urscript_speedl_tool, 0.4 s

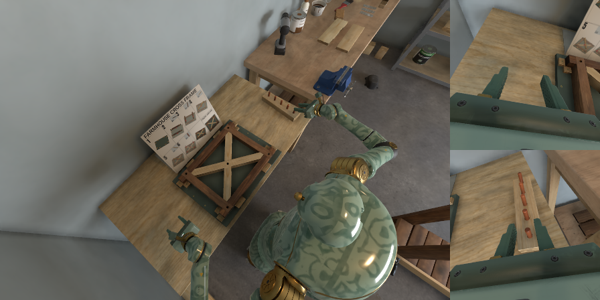R 384 967 755, -59 55 59, 71 0 71, 33. L -265 915 98, -65 58 50, 61 0 79, 60. Base. Camera 1912, -5 89 45, 100 5 0

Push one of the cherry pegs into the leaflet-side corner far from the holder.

speedl(in_tool([-0.014, 0.000, 0.018, -0.01, -0.02, 0.02]), a=5) # right
rq_move(179) # right
speedl(in_tool([0.000, 0.000, 0.000, 0.00, 0.00, 0.00]), a=5) # left
rq_move(117) # left
set_base([0.000, 0.000, 0.000])
